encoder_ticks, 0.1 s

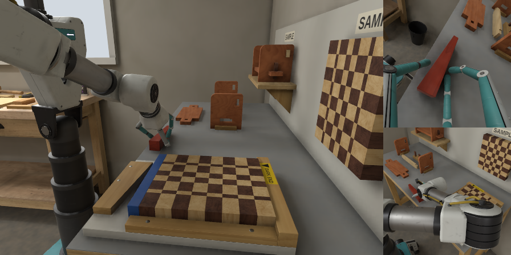R joints 98 43 -124 136 76 -21 85, 359 88 27, -12 72 -69, 99 13 -3, 34, tips 0 -49 200, 9 5 200, -9 6 200. Torso joints 365. Camera 682 -630 324, -29 91 -31, 95 30 -1
3158,2536,638,3601,2910,1814,3018,34,0,-49,200,9,5,200,-9,6,200,365

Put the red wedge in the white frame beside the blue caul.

3158,2537,638,3602,2908,1814,3020,31,0,-46,200,8,4,200,-8,4,200,365
